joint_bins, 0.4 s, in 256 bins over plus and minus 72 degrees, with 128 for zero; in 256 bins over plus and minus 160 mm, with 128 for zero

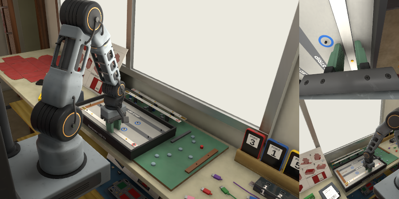R joints -19 19 138 1 23 108, 343 100 52, 0 0 -100, -100 -1 0, 26. Torso joints 538. Base. Camera -227 -667 698, 63 62 -47, 72 -69 6

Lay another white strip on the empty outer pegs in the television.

132 126 113 128 145 125 70 128 128 128 128
